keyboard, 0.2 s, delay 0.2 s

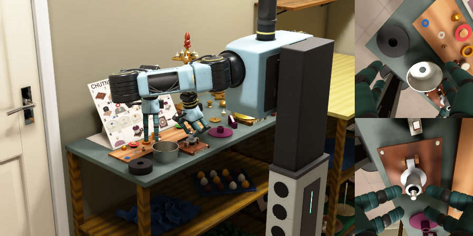R 65 835 1956, 15 98 12, -62 0 79, 30, tips 19 -23 109, 19 23 109, -19 22 109, -19 -22 108. L -104 759 1813, 0 100 0, -7 0 100, 101, tips 18 59 131, 19 -59 131, -19 -59 131, -19 59 131. Base. Camera 887, 0 36 93, 100 1 0

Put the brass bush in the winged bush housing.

R> a2 r14 e4 x6 thumb 0 4 0 index 0 -5 0 middle 0 -4 0 ring 0 4 0
